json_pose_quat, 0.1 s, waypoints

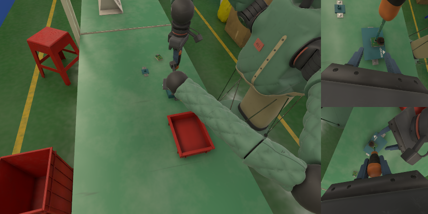R 611 -49 204, 0 1 -100, 70 71 0, 29. L 631 -1 75, -26 -59 -77, -92 40 0, 62. Camera 918 559 718, -22 -57 -79, -94 33 2
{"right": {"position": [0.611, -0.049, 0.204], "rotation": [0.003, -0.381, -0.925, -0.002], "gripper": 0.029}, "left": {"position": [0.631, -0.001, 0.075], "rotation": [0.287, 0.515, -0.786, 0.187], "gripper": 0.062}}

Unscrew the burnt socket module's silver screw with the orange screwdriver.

{"right": {"position": [0.611, -0.050, 0.201], "rotation": [0.003, -0.330, -0.944, -0.007], "gripper": 0.000}, "left": {"position": [0.631, -0.002, 0.075], "rotation": [0.284, 0.518, -0.784, 0.188]}}
